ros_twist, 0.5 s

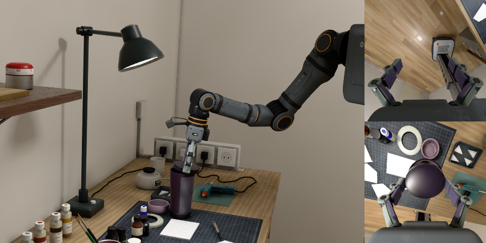R 522 -377 178, 15 -9 -99, -50 -87 0, 90. L 402 337 485, 0 0 -100, 0 -100 0, 106. Camera 1303 909 612, -50 -85 -19, -87 50 6

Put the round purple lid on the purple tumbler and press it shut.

right_twist: {linear: {x: 0.021, y: -0.012, z: -0.007}, angular: {x: 0.05, y: 0.06, z: 0.00}}
right_gripper: {position: 0.081}
left_twist: {linear: {x: 0.000, y: 0.000, z: 0.000}, angular: {x: 0.00, y: 0.00, z: 0.00}}
left_gripper: {position: 0.106}
